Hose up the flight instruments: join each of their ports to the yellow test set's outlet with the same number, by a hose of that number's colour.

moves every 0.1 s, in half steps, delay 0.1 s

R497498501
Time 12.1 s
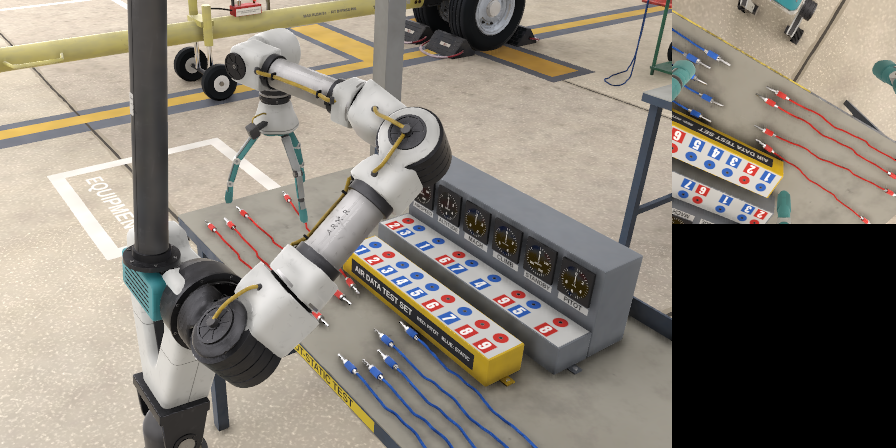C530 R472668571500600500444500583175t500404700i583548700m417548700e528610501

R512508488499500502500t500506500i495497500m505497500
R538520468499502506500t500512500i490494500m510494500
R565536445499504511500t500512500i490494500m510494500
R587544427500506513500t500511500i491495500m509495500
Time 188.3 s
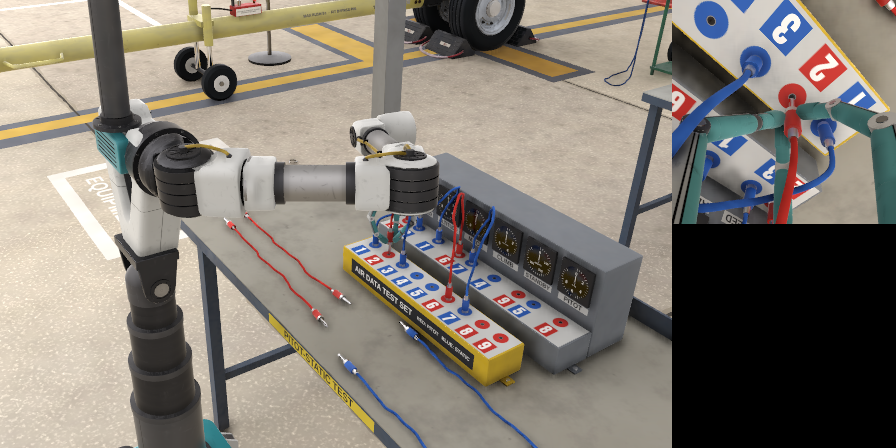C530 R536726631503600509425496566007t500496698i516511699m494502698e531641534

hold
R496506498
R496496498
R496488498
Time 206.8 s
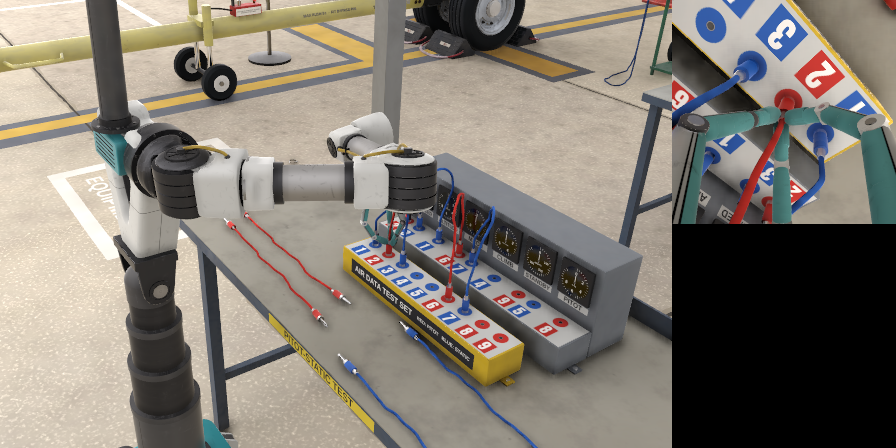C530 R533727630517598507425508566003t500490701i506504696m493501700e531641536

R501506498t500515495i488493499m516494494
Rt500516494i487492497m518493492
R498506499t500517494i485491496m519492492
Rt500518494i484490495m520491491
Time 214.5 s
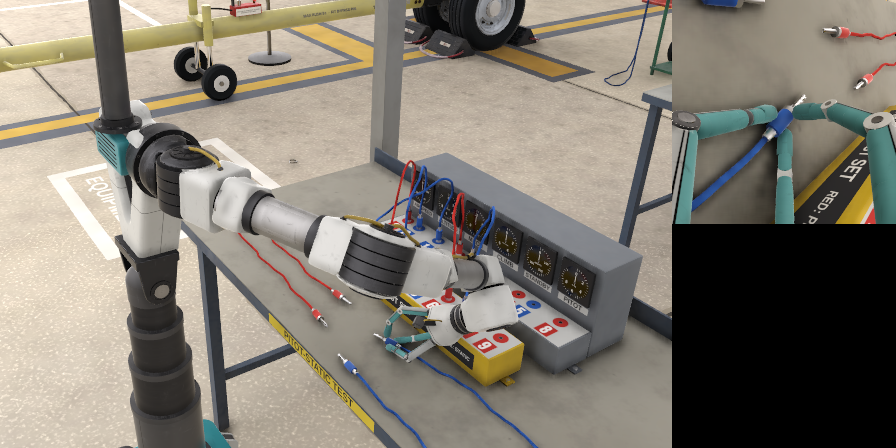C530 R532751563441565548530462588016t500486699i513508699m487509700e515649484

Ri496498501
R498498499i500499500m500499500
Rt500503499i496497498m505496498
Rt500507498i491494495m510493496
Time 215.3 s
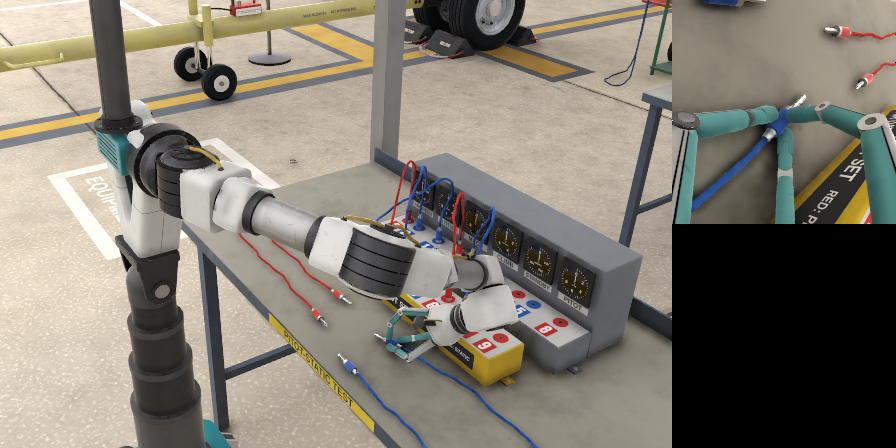C530 R532751563441565548530462588012t500487698i509505698m488508698e515649484

hold
R492456503
R486412506
R474366512t500504499i498501500m504494499
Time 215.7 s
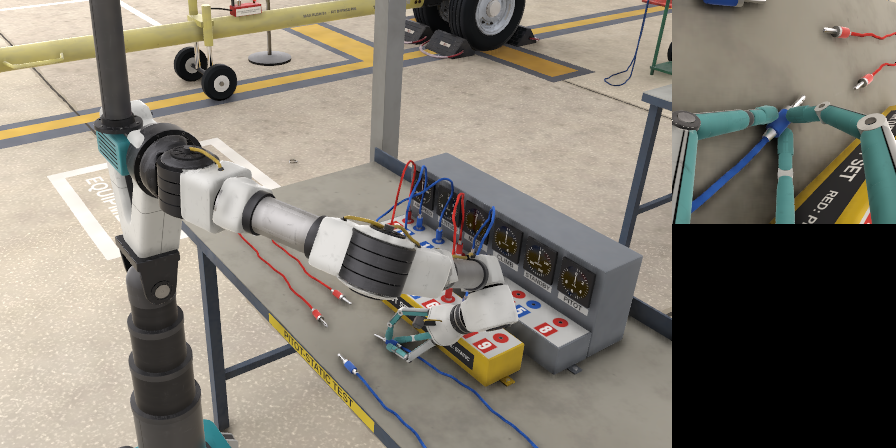C530 R532750563441565548530462588011t500487698i507504698m489508699e514649484

R462342517501498498500i499501500
R454334522504494497500
R448332523507492495500i499499500m507494497
R445332526510488494500t500505498i498499499m508494496
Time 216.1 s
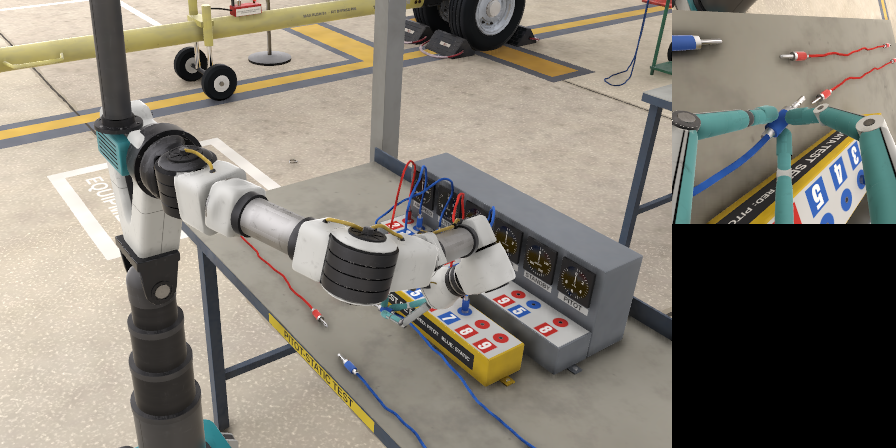C530 R527727566441565548529461588011t500487698i506505698m487508699e507644473

R443332525513486491500t500506498i497498499m509493496
R442332527516482490500t500507498
R442334527517480488500
R442334527519478485500
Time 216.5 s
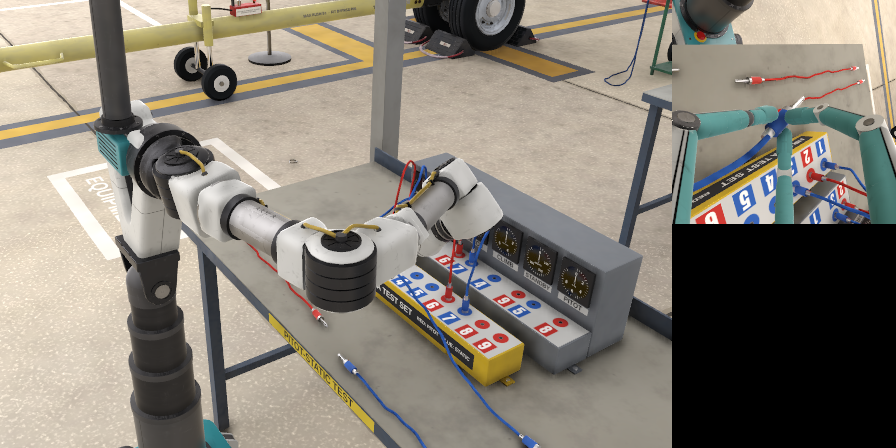C530 R519699570442565548520454587010t500487698i506504698m488507699e500641467

R442332527521478481500m508492496
R445330526523474476500e499472502
R451336523526470466500e503466508
R483370507528462447500
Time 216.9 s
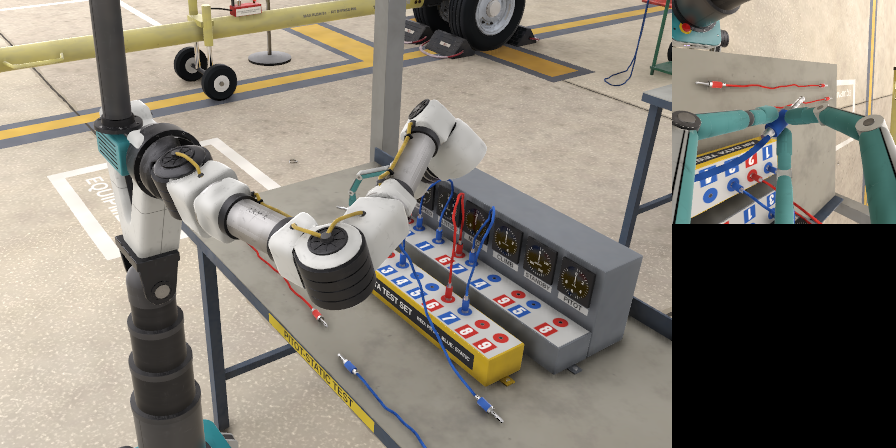C530 R509669575443567548501442582010t500487698i506504698m488507699e500637467

R521418488528456429500
R563488468524456425500
R591548456519458427500
R606588448513464433500
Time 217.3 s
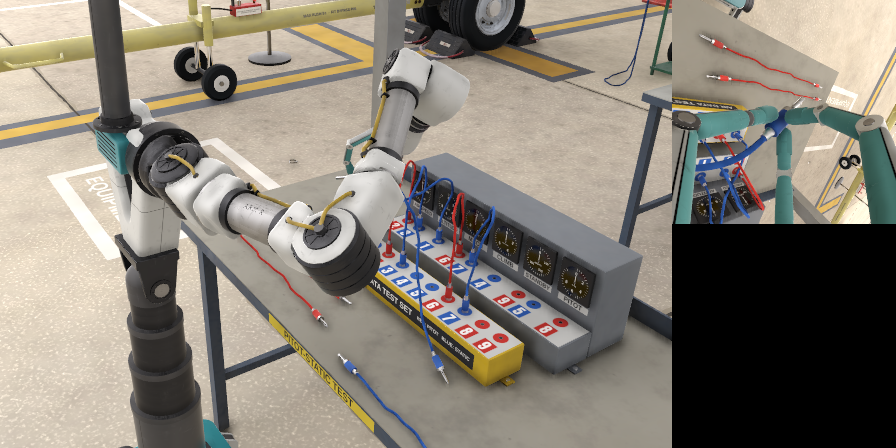C530 R512657574457577547465438570010t500487698i506504698m488507699e500634467

R610606445507468436500i500499500m507493497
R608610444504470437500i499498500m508492497
R607612446500472437500e462536468
R606614448497474438500m508492496e463536471
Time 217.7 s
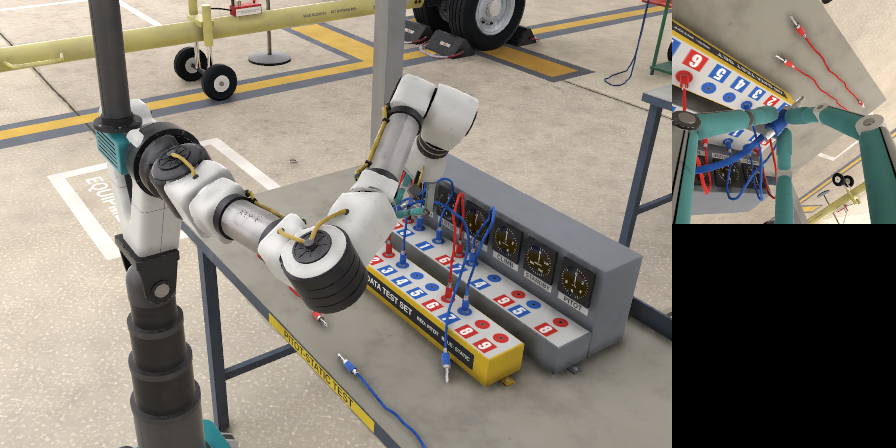C530 R532674565478586546432453556011t500487698i507504698m488507699e495639462

R608612449496474440500
R610612454493476443500
R616610459492478445500
R623604476491482446500
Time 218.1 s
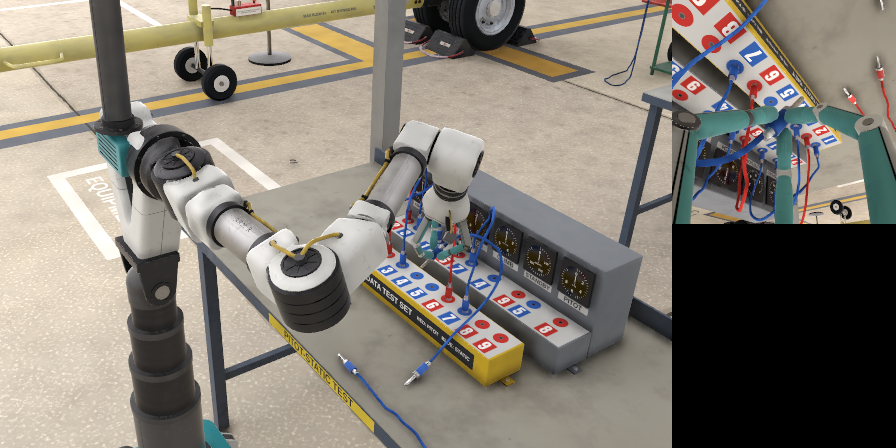C530 R554695555504591542411484543010t500487699i507503698m488507699e489644458

R631596498490484448500
R635580529490488453500
R633564559492490458500
R626548592493496465500
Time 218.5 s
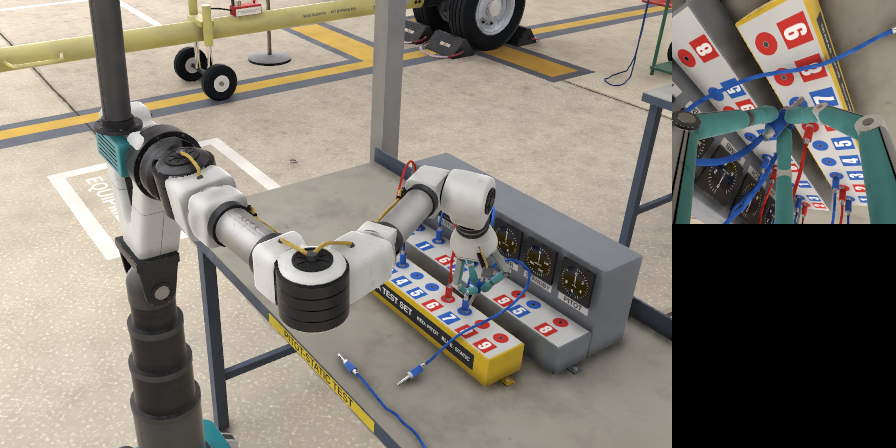C530 R575709553522590538407508536010t500487699i507503698m488507699e493644461

R609536619495498473500
R574526644497502483500e598474609
R537518659e589462613
R496510661501502494500e573464605
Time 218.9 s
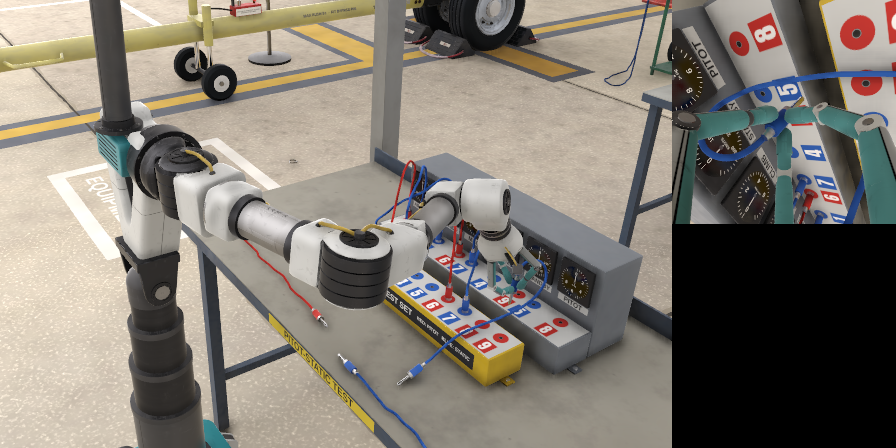C530 R595717569535587536408523532010t500487699i507503698m488507699e508644475

R468508649i499500499m508491496e558482594
R462510631t500504499i496498498m507496498
R471512608
R482510572i497498499
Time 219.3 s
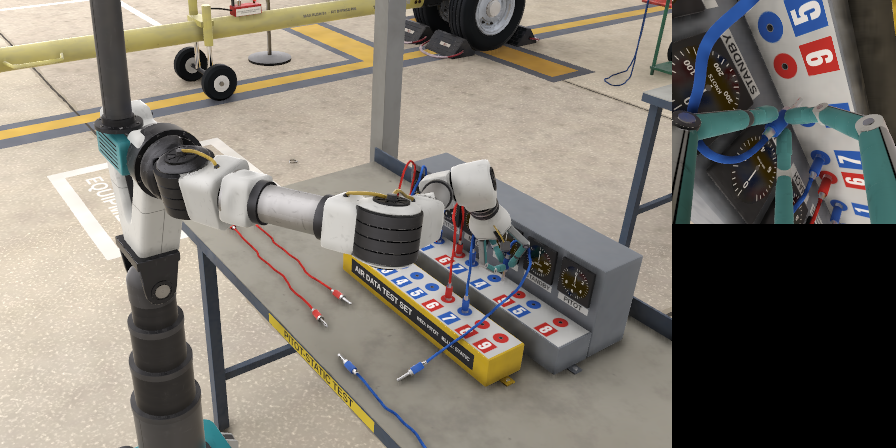C530 R593719594537586535409526533010t500487699i506503698m488507699e519639492

hold
hold
hold
hold
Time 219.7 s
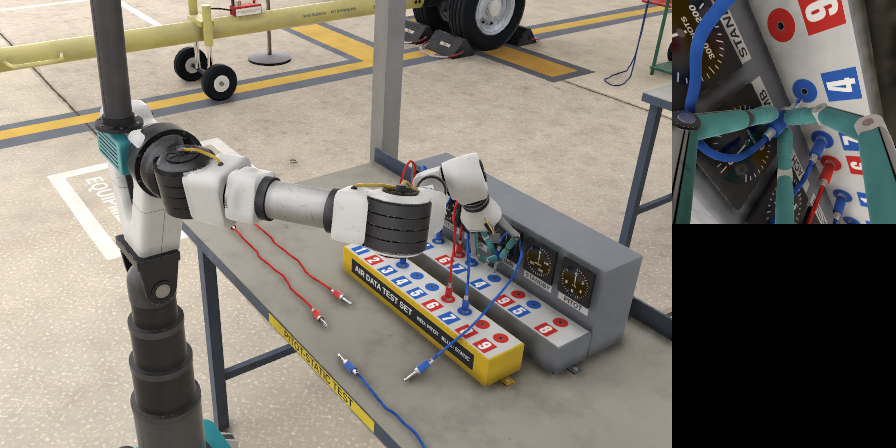C530 R592721603537586536409526533010t500487699i506503697m488508699e522639498

hold
R495508497500500491500
R492516494501500485500
R492518494
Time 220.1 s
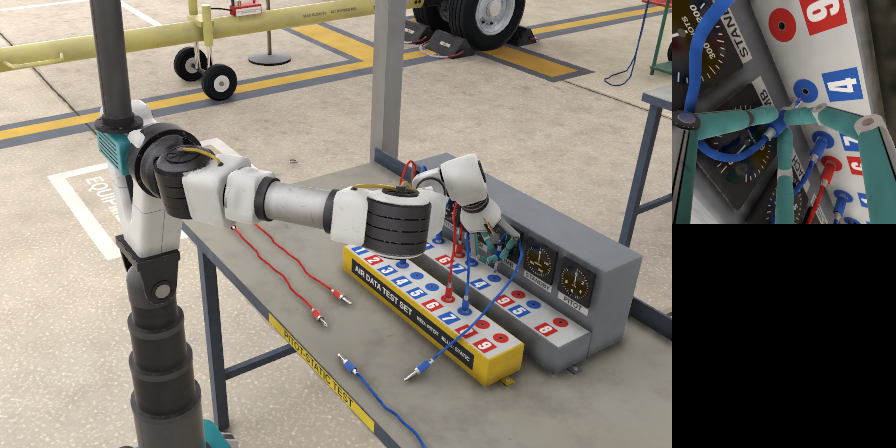C530 R592721603539585536410528533010t500487699i506503697m488508699e522640498

R493508496502500492500
hold
hold
hold
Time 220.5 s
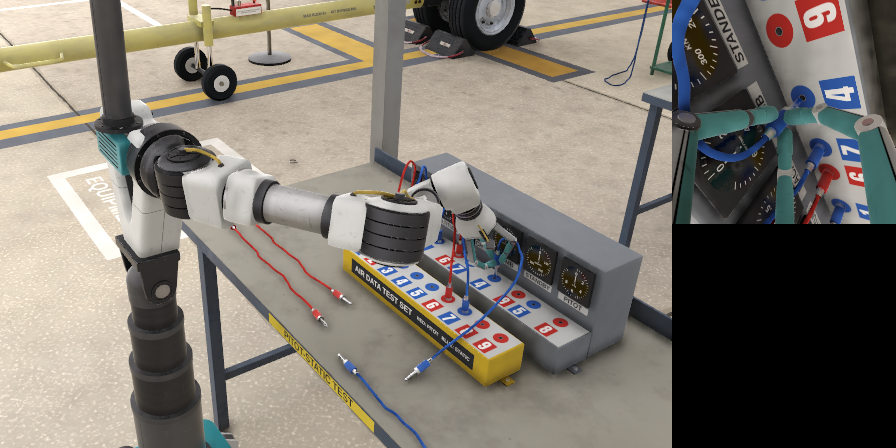C530 R591723602543583536411531534010t500487699i506503697m488508699e522642496

R497502501
R497506501
R497510501
R497512501
R496512500
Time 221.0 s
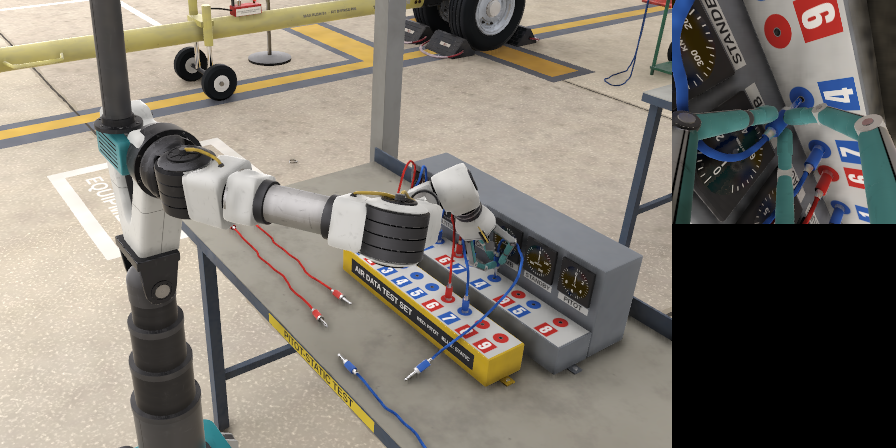C530 R591724602543583536411531534010t500487699i506503697m488508699e522642496

R496512500
R496508498
R498504499
R498500499501498498500
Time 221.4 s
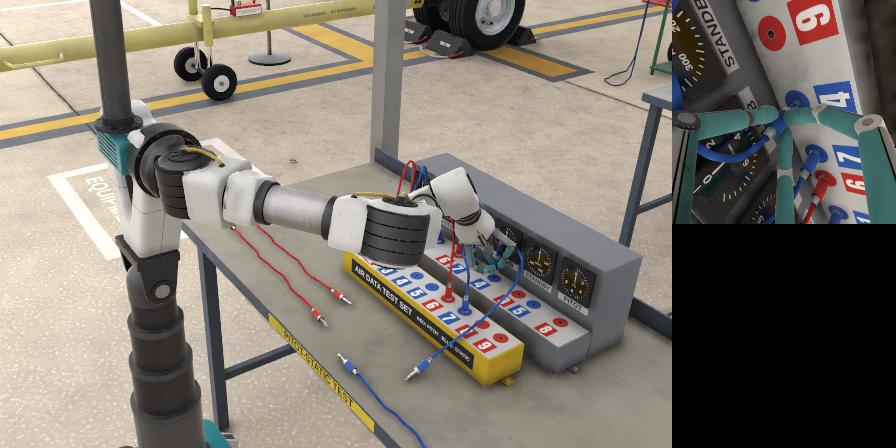C530 R591727602543583536411531534010t500487699i506503697m488508699e522643496

hold
hold
hold
R497498501500502500500t500504499i499500500m506496498
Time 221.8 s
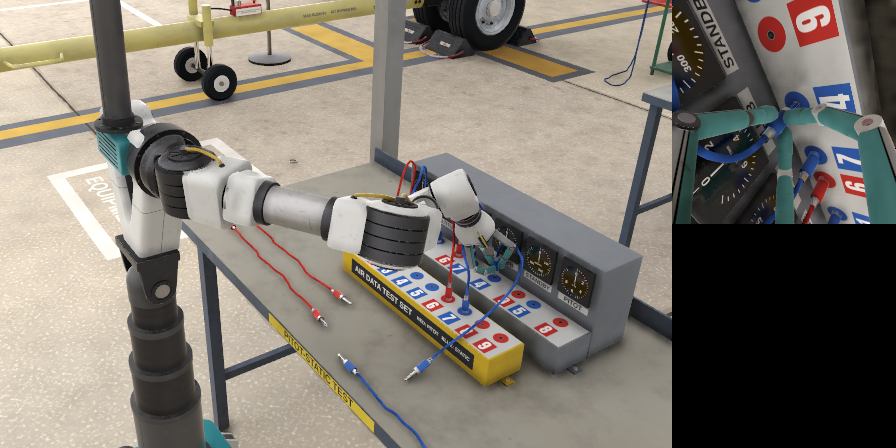C530 R591727602543582537411532533010t500487699i505503697m488508699e522643496

R498496504499502502500t500501500i503502501m503497499
R503494508496504507500t500498501i507504502m499499500
R505492512493508514500t500497501i508505502m498500501
R508490515490510520500
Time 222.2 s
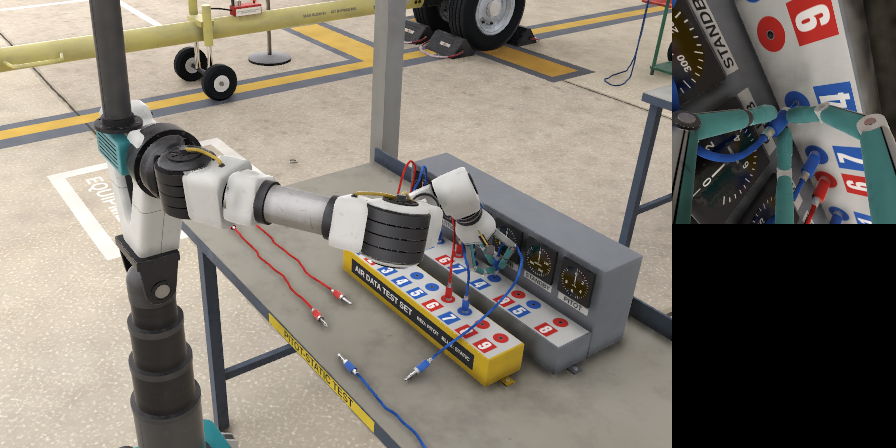C530 R592727603542584535411530534015t500485699i510506699m487508699e522643497

R507490517489512522500t500498500m498500500
R505490512m499500500
R501492507494504508500e508488524
Re505490513
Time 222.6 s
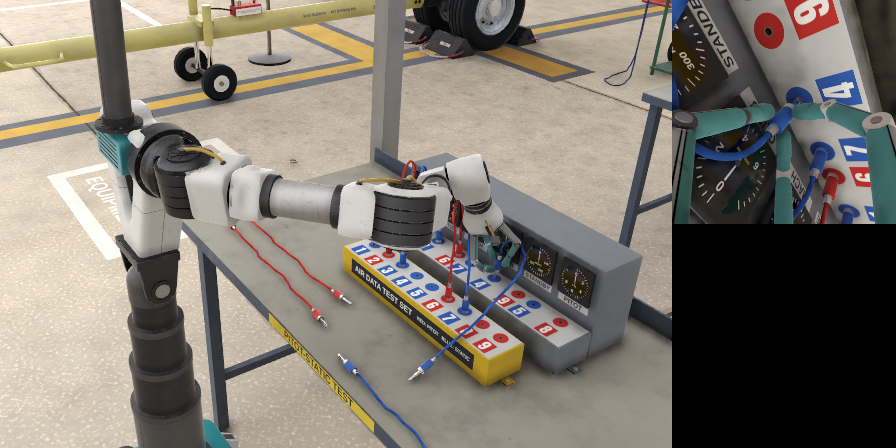C530 R593726604534589529410522538020t500483700i514508700m485508700e525640504

R497496501m501500500
hold
hold
hold
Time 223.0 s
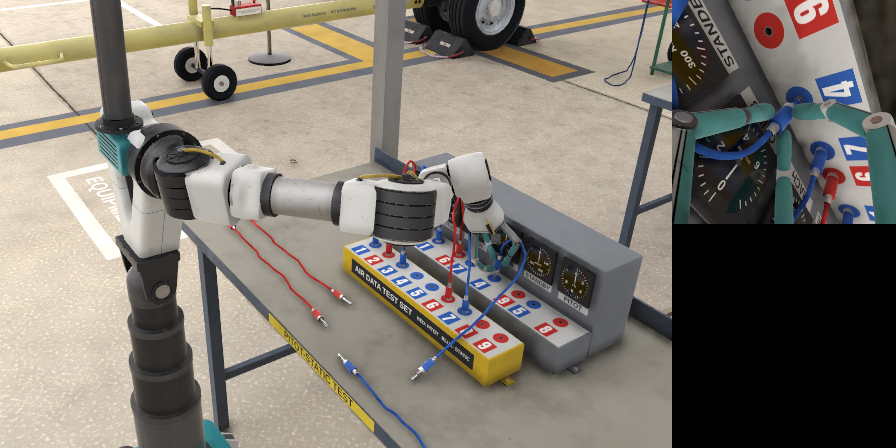C530 R593726604534590528410522538020t500483700i514508700m486508700e526639506

R502498501t500503500i498498500m503498500
R505498503t500505500i496497500m505497500
Rt500505500i496497500
Rt500501499i498499499m502499499
Rt500506498i492495497m508495497
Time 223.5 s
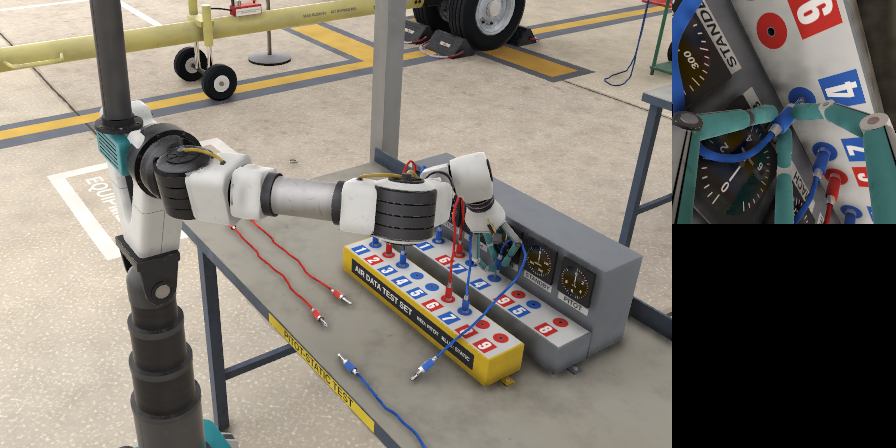C530 R594726605534590528410522538015t500486700i513507700m489507700e526639506

Rt500510497i486492495m513492495
R499496502t500511497i485491495m514491495
hold
R495496502
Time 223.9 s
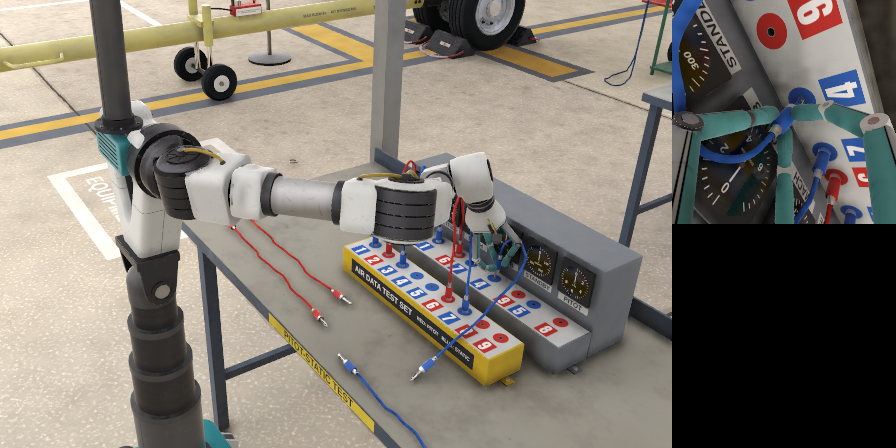C530 R594726605533590528410522538013t500488699i512507700m490507700e526639506

R492496503
R490496502
Rt500508497i488493495m511493495
Rt500507498i490494496m509494496
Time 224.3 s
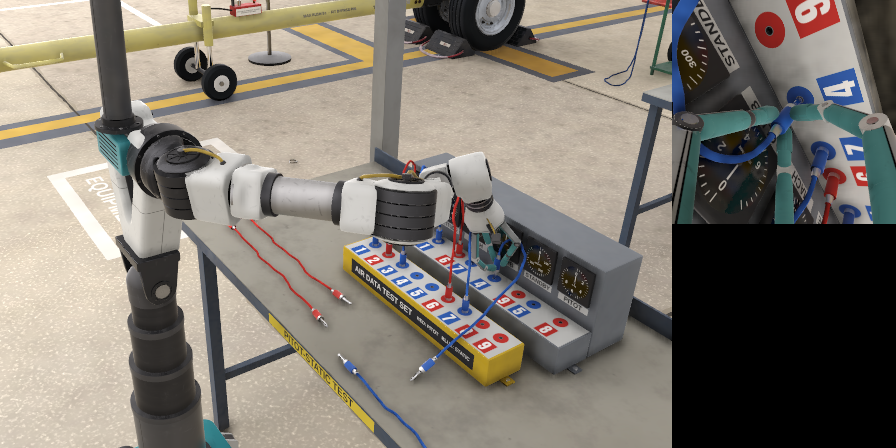C530 R593726605534590528410522538012t500488699i512507700m490506700e526639506

hold
R497498501
hold
R496498500t500511496i485491494m515491494
R494500499t500517494i478488491m521488491
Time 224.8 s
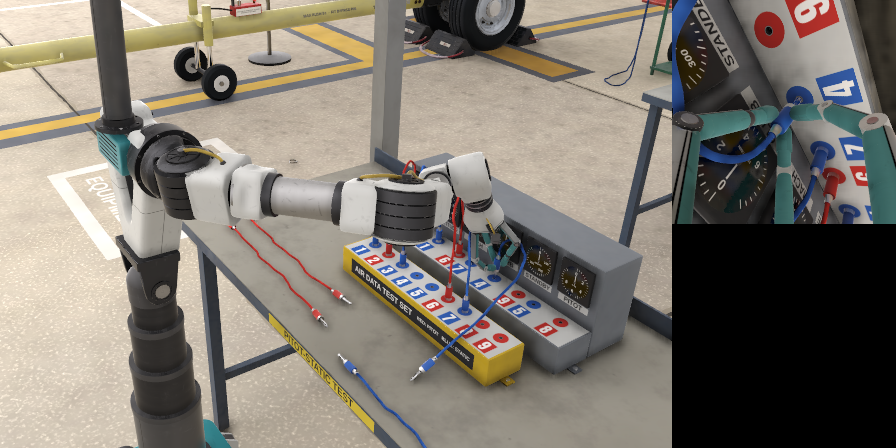C530 R593726605534590528410522538013t500487699i512506700m489506700e526639506

R492504498i478488490m522487490
R494510499
R496514500t500516494
R497518501t500517493i477487490m523487489
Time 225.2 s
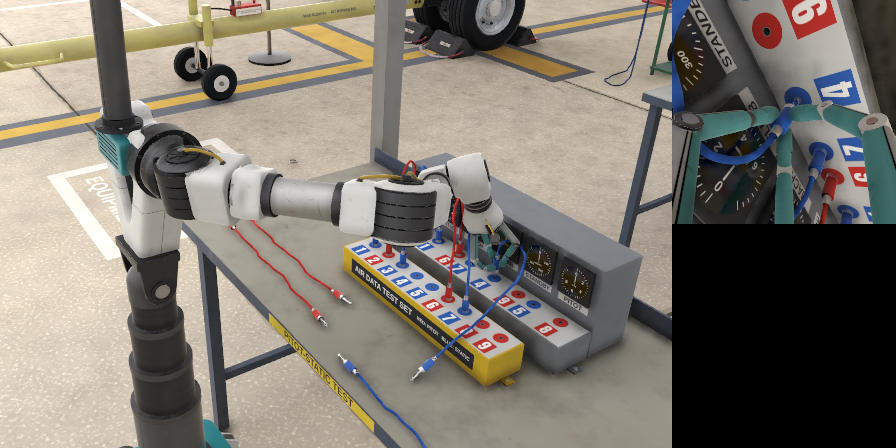C530 R593727604534590528410522538011t500488699i511506699m490506700e526639506

R497520501t500520492i475486488m526485487
R497524501t500522491i472484486m529484485
R499520502t500523491i471483486m530483485
hold
